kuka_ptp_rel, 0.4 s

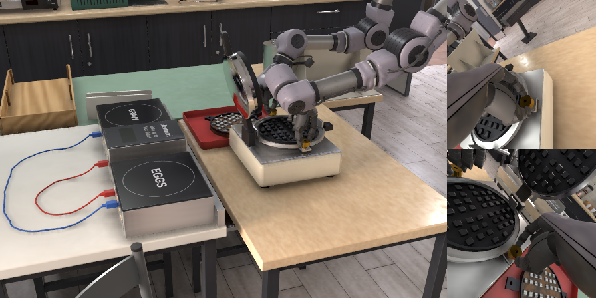R joints 3 6 91 -157 60 150, 486 -144 130, 0 0 -100, 90 43 0, 7, tips 10 32 123, 22 62 125, 5 45 63, -12 43 56, -28 40 51. L joints 37 -2 40 -159 107 37, 475 92 129, 0 -1 -100, 82 58 -1, 9, tips 15 -30 124, 22 -64 125, 5 -45 63, -12 -43 56, -28 -40 51. Torso joints 635. Base. Camera 1026 1271 747, -23 -86 -45, -96 26 0

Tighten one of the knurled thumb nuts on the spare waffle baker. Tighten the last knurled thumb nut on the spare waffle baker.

R: PTP_REL {A1 -0.01, A2 0.17, A3 -0.10, A4 0.08, A5 -0.51, A6 0.08}
R: GRIP(0.0)
R: SET_thumb({thumb_x 0.6, thumb_y -3.3, thumb_z 0.9})
R: SET_index({index_x -0.1, index_y 3.9, index_z 1.8})
L: PTP_REL {A1 0.00, A2 -0.01, A3 0.04, A4 -0.19, A5 0.05, A6 -0.22}
L: GRIP(0.0)
L: SET_thumb({thumb_x -0.1, thumb_y 1.4, thumb_z 1.1})
L: SET_index({index_x 1.0, index_y -1.4, index_z 1.1})
